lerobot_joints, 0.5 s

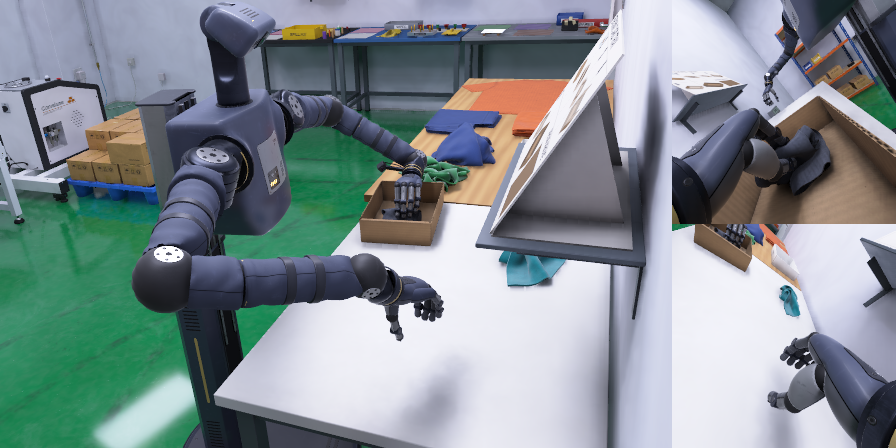R joints 69 80 -86 115 109 -36 -42, 451 -259 908, 9 15 -98, 49 85 17, 52, tips 15 13 125, 21 80 125, 4 80 125, -13 81 122, -27 83 109. L joints 25 77 -57 79 -21 85 58, 353 365 848, -3 -62 -79, 4 79 -62, 8, tips 15 -28 125, 21 -52 126, 4 -50 127, -13 -48 122, -28 -49 109. Torso joints 683. Base. Camera 573 -1215 1575, -23 88 -42, 97 22 -8
{"right_j1.pos": 69.2, "right_j2.pos": 80.1, "right_j3.pos": -86.0, "right_j4.pos": 115.3, "right_j5.pos": 109.5, "right_j6.pos": -36.0, "right_j7.pos": -41.8, "right_grip.pos": 55, "right_thumb_x.pos": 15.0, "right_thumb_y.pos": 12.8, "right_thumb_z.pos": 124.6, "right_index_x.pos": 20.9, "right_index_y.pos": 80.4, "right_index_z.pos": 125.4, "right_middle_x.pos": 4.2, "right_middle_y.pos": 80.0, "right_middle_z.pos": 125.4, "right_ring_x.pos": -12.5, "right_ring_y.pos": 80.7, "right_ring_z.pos": 121.8, "right_little_x.pos": -27.3, "right_little_y.pos": 83.0, "right_little_z.pos": 108.9, "left_j1.pos": 24.8, "left_j2.pos": 77.2, "left_j3.pos": -56.6, "left_j4.pos": 78.7, "left_j5.pos": -21.2, "left_j6.pos": 84.9, "left_j7.pos": 57.7, "left_grip.pos": 9, "left_thumb_x.pos": 15.0, "left_thumb_y.pos": -27.8, "left_thumb_z.pos": 125.3, "left_index_x.pos": 21.4, "left_index_y.pos": -51.6, "left_index_z.pos": 126.0, "left_middle_x.pos": 3.7, "left_middle_y.pos": -50.4, "left_middle_z.pos": 127.1, "left_ring_x.pos": -12.6, "left_ring_y.pos": -48.2, "left_ring_z.pos": 122.3, "left_little_x.pos": -28.0, "left_little_y.pos": -49.4, "left_little_z.pos": 109.4, "t1.pos": 682.5, "forward.pos": 0.0, "left.pos": 0.0, "turn_left.pos": 0.0}

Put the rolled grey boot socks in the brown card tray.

{"right_j1.pos": 69.2, "right_j2.pos": 80.1, "right_j3.pos": -86.0, "right_j4.pos": 115.3, "right_j5.pos": 109.5, "right_j6.pos": -36.0, "right_j7.pos": -41.9, "right_grip.pos": 54, "right_thumb_x.pos": 15.1, "right_thumb_y.pos": 12.9, "right_thumb_z.pos": 124.6, "right_index_x.pos": 20.9, "right_index_y.pos": 80.3, "right_index_z.pos": 125.7, "right_middle_x.pos": 4.3, "right_middle_y.pos": 79.9, "right_middle_z.pos": 125.3, "right_ring_x.pos": -12.5, "right_ring_y.pos": 80.9, "right_ring_z.pos": 121.8, "right_little_x.pos": -27.1, "right_little_y.pos": 82.7, "right_little_z.pos": 108.7, "left_j1.pos": 24.5, "left_j2.pos": 76.1, "left_j3.pos": -56.7, "left_j4.pos": 77.8, "left_j5.pos": -20.9, "left_j6.pos": 85.1, "left_j7.pos": 57.0, "left_grip.pos": 0, "left_thumb_x.pos": 16.1, "left_thumb_y.pos": -44.6, "left_thumb_z.pos": 120.6, "left_index_x.pos": 20.0, "left_index_y.pos": -44.0, "left_index_z.pos": 123.0, "left_middle_x.pos": 4.4, "left_middle_y.pos": -43.7, "left_middle_z.pos": 123.7, "left_ring_x.pos": -12.4, "left_ring_y.pos": -48.0, "left_ring_z.pos": 121.8, "left_little_x.pos": -27.5, "left_little_y.pos": -49.7, "left_little_z.pos": 109.4, "t1.pos": 682.5, "forward.pos": 0.1, "left.pos": 0.0, "turn_left.pos": 0.0}
